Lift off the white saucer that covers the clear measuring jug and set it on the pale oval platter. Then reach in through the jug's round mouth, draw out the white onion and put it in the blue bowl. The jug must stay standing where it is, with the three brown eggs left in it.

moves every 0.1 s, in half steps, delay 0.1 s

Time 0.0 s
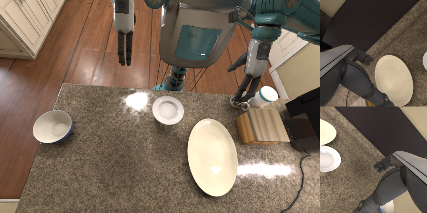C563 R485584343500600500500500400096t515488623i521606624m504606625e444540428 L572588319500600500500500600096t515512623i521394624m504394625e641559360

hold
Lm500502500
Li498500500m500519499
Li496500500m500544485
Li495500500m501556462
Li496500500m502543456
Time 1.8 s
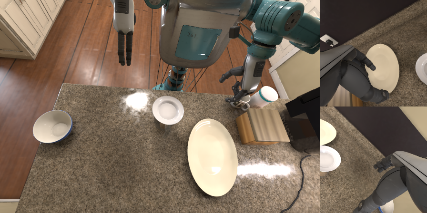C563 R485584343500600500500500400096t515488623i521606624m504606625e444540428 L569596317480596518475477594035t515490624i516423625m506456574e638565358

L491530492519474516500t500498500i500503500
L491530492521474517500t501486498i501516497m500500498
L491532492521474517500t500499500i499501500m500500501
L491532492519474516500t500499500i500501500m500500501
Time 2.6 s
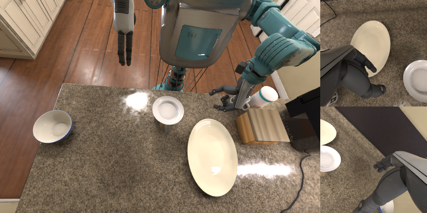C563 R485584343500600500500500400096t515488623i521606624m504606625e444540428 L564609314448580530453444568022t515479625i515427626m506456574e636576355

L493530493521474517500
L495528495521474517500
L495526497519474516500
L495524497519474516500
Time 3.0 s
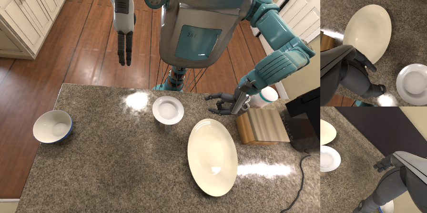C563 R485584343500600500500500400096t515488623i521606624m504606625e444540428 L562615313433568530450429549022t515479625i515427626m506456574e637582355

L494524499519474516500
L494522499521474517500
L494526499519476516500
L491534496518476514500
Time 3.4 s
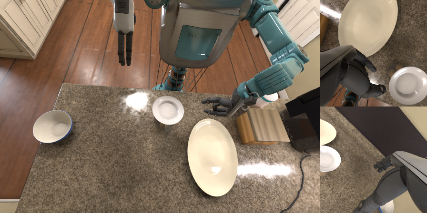C563 R485584343500600500500500400096t515488623i521606624m504606625e444540428 L560619312420555525452417528022t515479625i515427626m506456574e639588355

L482548498516480511500
L474562499514484511500
L473564501511486508500
L477554502507488507500
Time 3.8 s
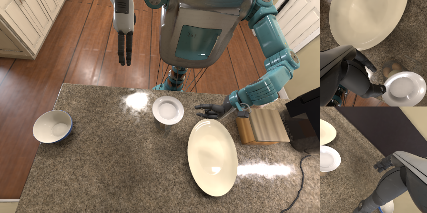C563 R485584343500600500500500400096t515488623i521606624m504606625e444540428 L555631312412545518457411511022t515479625i515427626m506456574e638598356

L485534501505492505500
L494516501
L498504502
hold
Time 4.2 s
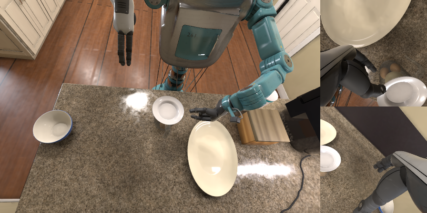C563 R485584343500600500500500400096t515488623i521606624m504606625e444540428 L553636312411542516459409507022t515479625i515427626m506456574e637601357

Lt500498500i500502500
L489502502t500494500i500506500
L472508509
L461510511t500494500i500506500
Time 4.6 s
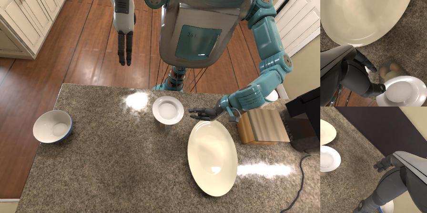C563 R485584343500600500500500400096t515488623i521606624m504606625e444540428 L551637313411542516458409507016t515475625i516431626m506457574e635602357

L464508509t500495500i500507500
L472504507t500495500i500506500
L476502505t500495500i500507500
L485500503t500495500i500507500
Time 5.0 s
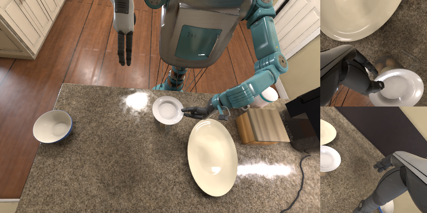C563 R485584343500600500500500400096t515488623i521606624m504606625e444540428 L544638314411542516458409507007t515469625i516438626m506457574e630602356

Lt500495500i501507500
L498500500t500495500i501507500
Lt500495500i501502499
Lt500495500i500501499
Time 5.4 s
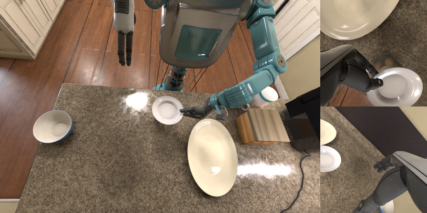C563 R485584343500600500500500400096t515488623i521606624m504606625e444540428 L543638314411542516458409507000t515464625i516443627m506457574e630602356

Lt500495500i500500499
Lt500498499i500503499
Lt501484493i503520492m500500498
Lt503471485i506533483m500500497
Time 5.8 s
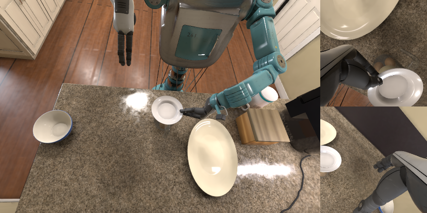C563 R485584343500600500500500400096t515488623i521606624m504606625e444540428 L543638314411542516458409507000t515462625i516446626m506457574e630602356

Lt505462479i507538477m500500497
Lt505462479m500500497
L500500502t506461479m500500497
Lm500500497
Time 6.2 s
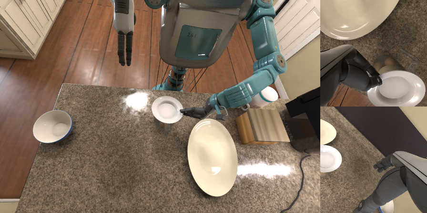C563 R485584343500600500500500400096t515488623i521606624m504606625e444540428 L543638314411542516458409507000t514461624i517450625m506456570e630602356

Lm500500497
hold
Lm500500497
hold
Lm500500497
L498490500
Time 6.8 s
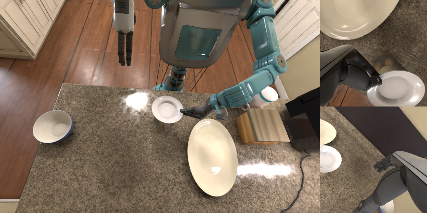C563 R485584343500600500500500400096t515488623i521606624m504606625e444540428 L543638314411542516458409507000t514461624i517450625m506456566e630602356

L498478500
L500462502t507462479m500499499
L502450502
L500446498
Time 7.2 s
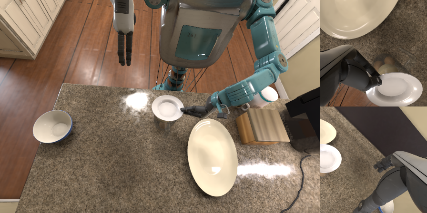C563 R485584343500600500500500400096t515488623i521606624m504606625e444540428 L543634314411543516458409507000t513461624i517450625m506456564e630600356

L500454498t510461478m500499499
L500470500
L500486500t515462479i507533479
Lt512491498i501503498m500501501
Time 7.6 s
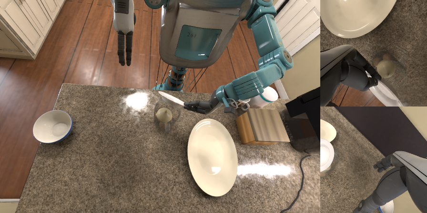C563 R485584343500600500500500400096t515488623i521606624m504606625e444540428 L543624314411542516458409507000t505451620i519463620m506455563e629595355

L500502500t508493498i500498501m500502503
hold
Lt510480488i502511491
Lt508482489i502510492m500501500
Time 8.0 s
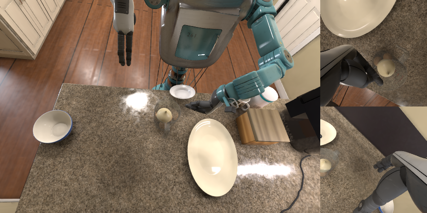C563 R485584343500600500500500400096t515488623i521606624m504606625e444540428 L543624314411542516458409507000t510442617i521471615m506454564e629595355

Lt508484490i502509493
Li501507495m500502500
Lt507491496i500501500m500500499
Lt505499499i500495504m500499498
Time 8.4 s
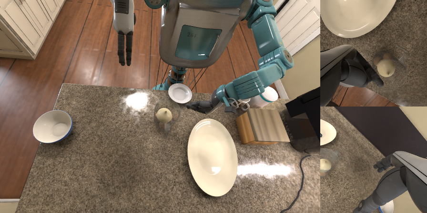C563 R485584343500600500500500400096t515488623i521606624m504606625e444540428 L543624314411542516458409507000t511440615i521474613m506453563e629595355

Lt504505503i500489507m500499498
Lt505509504i499488507m500499498
Lt504513505i500484508m500501500
Lt502528509i502466512m500506515
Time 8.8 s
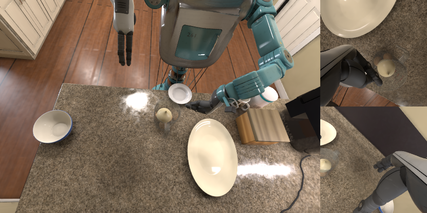C563 R485584343500600500500500400096t515488623i521606624m504606625e444540428 L543624314411542516458409507000t510443617i518468617m506451563e630595355

Lt498541508i504447509m499487549
Lt501556504i505442504m498454560
Lt502543500i503454496m498438546
Lt504529497i500476495m499451517
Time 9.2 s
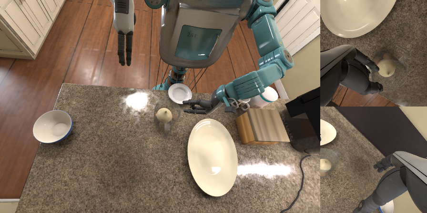C563 R485584343500600500500500400096t515488623i521606624m504606625e444540428 L543624314411542516458409507035t509481626i523418629m505445608e629595355

Lt503514498i499489497m500479502
Lt502508498i499497499m500492499
Li499499500
L510500510500498498500t501491501i499505502m500505500
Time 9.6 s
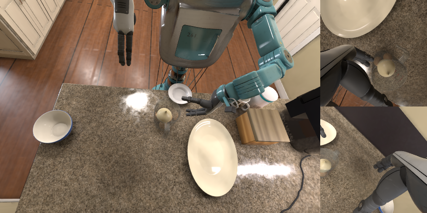C563 R485584343500600500500500400096t515488623i521606624m504606625e444540428 L543624314411542516458409507096t513511623i523394624m504396626e629595355

L529502530499496494500i499510502m500511500
L545504548500494492500t501487501i499514501m500511500
L552504555500492490500t501488500i499512500m500511500
L554504558500492490500t501488500i499509499m500511500
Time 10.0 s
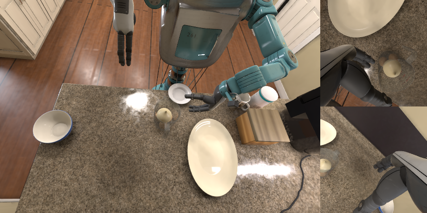C563 R485584343500600500500500400096t515488623i521606624m504606625e444540428 L548625320412546513455411507083t514502624i522404626m504404626e637596356

L554508558500492490500t500487500i500510500m500512500
L553512560500492488500t500486500i500511500m500512500
L551516559500492488500t500488500i500512500m500512500
L545522558500492488500t500490500i500511500m500513500
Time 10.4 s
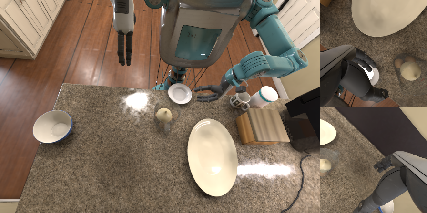C563 R485584343500600500500500400096t515488623i521606624m504606625e444540428 L559626332415552507448415504055t515487624i521417626m504417626e650596359

L543530558500492490500t500491500i500512500m500513500
L540536557500494490500t500491500i500511500m500506500
L536542556502494490500t500497500i500506500m500506500
L532548553502494490500t500497500i500504500
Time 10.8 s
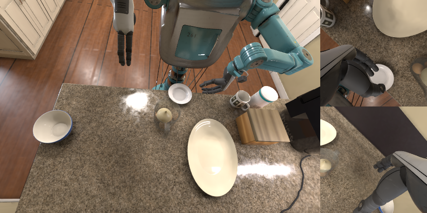C563 R485584343500600500500500400096t515488623i521606624m504606625e444540428 L569632344419558501442419501029t515475624i521431626m504432626e659598364

L529552551500494492500t500498499i500503499m500503499
L523556547500494492500t501491498i500507498m500504498
L518562542500494490500t500499500i500501500m500501500
L508566532500494492500t500500501i500498501m500499501
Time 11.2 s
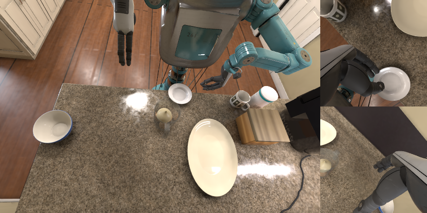C563 R485584343500600500500500400096t515488623i521606624m504606625e444540428 L575643355423563498437423498020t515471624i521437625m504436625e664603368

L500570520m500498501
L495564513500498498500i500498500
L493552507
L492534500
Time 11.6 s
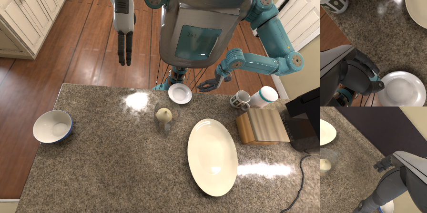C563 R485584343500600500500500400096t515488623i521606624m504606625e444540428 L575659360425566495434425496021t515471625i521435626m504435626e663612370

L496514499500500498500
L500502500
hold
hold
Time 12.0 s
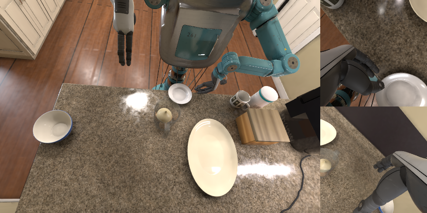C563 R485584343500600500500500400096t515488623i521606624m504606625e444540428 L575662360426567495433426496021t515471625i521435625m504435626e663613370

L492512500
L484524499
L480528498
L480526500
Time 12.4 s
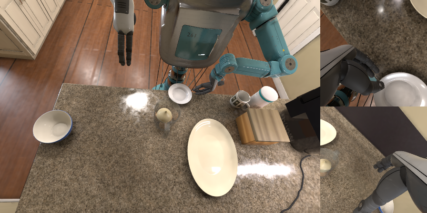C563 R485584343500600500500500400096t515488623i521606624m504606625e444540428 L572665360426567496433426496021t515471625i521435625m504435626e661614370

L480522500
L480516500
L480508498
L482504500
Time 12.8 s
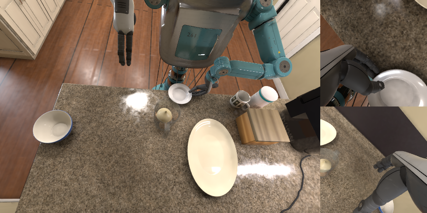C563 R485584343500600500500500400096t515488623i521606624m504606625e444540428 L568669360426567496433426496021t515471625i521435625m504435626e657617369

L490502500
hold
hold
Lt500494500i500505500m500505500
hold
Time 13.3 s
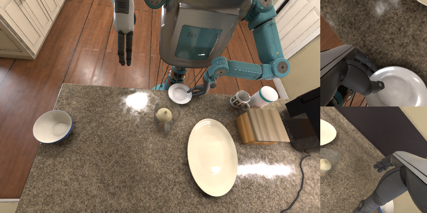C563 R485584343500600500500500400096t515488623i521606624m504606625e444540428 L566670360426567495433426496019t515470625i521436625m504436625e654618368

Lt500494500i500505500m500505500
Lt500494500i500505500m500505500
Lt500495500i500505500m500506500
Lt500494500i500506500m500506500
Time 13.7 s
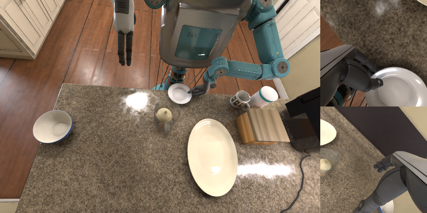C563 R485584343500600500500500400096t515488623i521606624m504606625e444540428 L566670360426567495433426496008t515464625i521441626m504441626e654618368

Lt500494500i500506500m500506500
Li500506499m500500499
Lt501491497i499505498m500503498
Lt502479491i499512494m501507496
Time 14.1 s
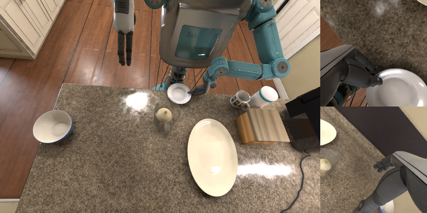C563 R485584343500600500500500400096t515488623i521606624m504606625e444540428 L566670360426567495433426496001t515461626i522445626m504444626e654618368

Lt504468483i498520490m501512494
Lt504467482i498522489m501513494
Lt504468483
L502496498498500508500
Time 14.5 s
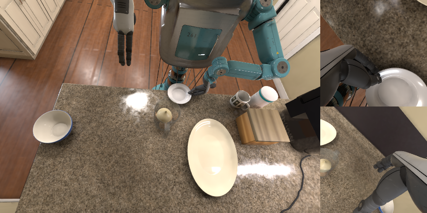C563 R485584343500600500500500400096t515488623i521606624m504606625e444540428 L566670360426567495433426496000t515458624i522445625m504445626e654618368

L503490496500500522500m501513493
L505484495500500531500
L508478491497500534500
L513476484498496530500
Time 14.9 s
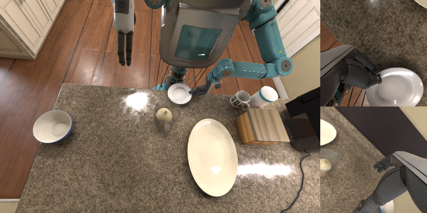C563 R485584343500600500500500400096t515488623i521606624m504606625e444540428 L566667359416554495446416496000t516458624i522446625m505446625e661619372

L522470474498490518500
L527468469498488508500m500511495
L527468467499488504500
L527470467499488504500
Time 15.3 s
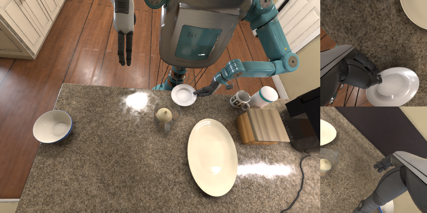C563 R485584343500600500500500400096t515488623i521606624m504606625e444540428 L571660353411544488456410495000t516458624i522446625m504446625e670617377

L527472469499488504500
L519478475499490504500
hold
hold
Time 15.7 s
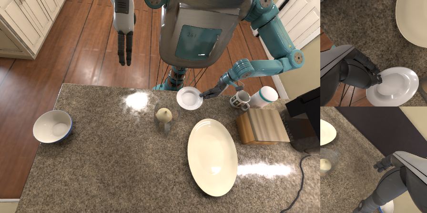C563 R485584343500600500500500400096t515488623i521606624m504606625e444540428 L576655348411542481459409492000t516459624i522446625m503447625e674613379

hold
hold
L510496480500488500500
L520494459500476500500
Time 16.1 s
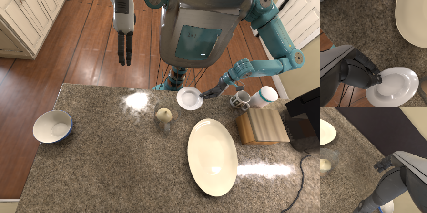C563 R485584343500600500500500400096t515488623i521606624m504606625e444540428 L576655346412542479459409490000t516459625i522446625m503447625e674613379

L528492442500468500500
L531492437500464500500
L532490433500462502500
L528492432500464502500
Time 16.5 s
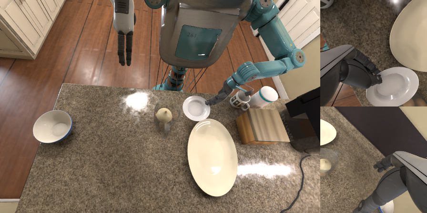C563 R485584343500600500500500400096t515488623i521606624m504606625e444540428 L582654334419542460462409481000t516459625i522446625m503447625e675612379

L524494429500464500500
L521496427500464500500e482494480
L518496420498466500500
L517500414498470500500
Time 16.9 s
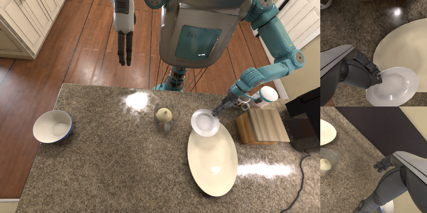C563 R485584343500600500500500400096t515488623i521606624m504606625e444540428 L588653318432542441468409472000t516459625i522446625m503447625e672612377

L514504411500472500500
L510506410500472502500
L505510413500470500500
L504514421500470500500
